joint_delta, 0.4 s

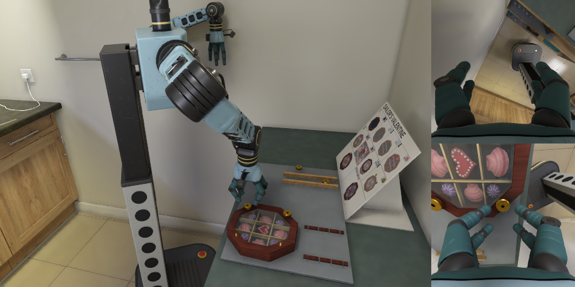R joints 43 98 -93 137 -127 49 84, 237 -327 81, 4 7 -100, -84 54 0, 37, tips 19 -27 131, 19 26 131, -19 26 131, -19 -26 131. L joints 83 94 -60 129 -75 107 -53, 322 359 376, 0 0 -100, 0 -100 0, 106, tips 19 61 131, 19 -61 131, -19 -61 131, -19 61 131. Torso joints 840. Base. Camera -32 -1072 662, 20 87 -44, 97 -24 -4

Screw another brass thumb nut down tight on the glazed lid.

R521441536484541555430499t500501500i500500500m500501500r500500500 L499500499500499499499501t500500500i500500500m500500500r500500500 B500500500
